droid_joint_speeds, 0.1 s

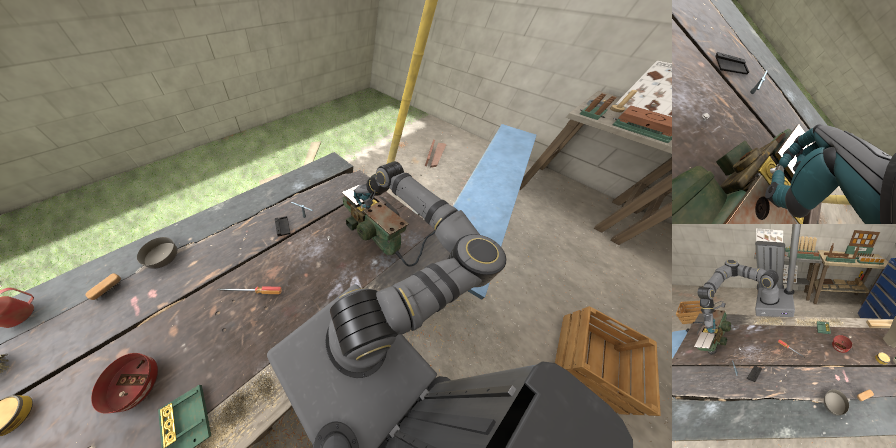R joints 111 82 90 103 -81 57 -10, 389 -325 944, -11 -6 -99, 99 1 -11, 2, tips 15 27 90, 16 47 92, 6 37 57. Torso joints 593. Base. Head -38 52. Camera -2 111 1559, 49 -39 -78, -62 -78 0

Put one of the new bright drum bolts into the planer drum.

[-0.09, -0.48, -0.22, 0.42, -1.00, -0.09, 2.30, 1.00, 0.000, 0.000, 0.000, 0.000, 0.000, 0.000, 0.000, 0.000, 0.000, 0.005, 0.000, 0.000, 0.00, 0.00, 0.00]
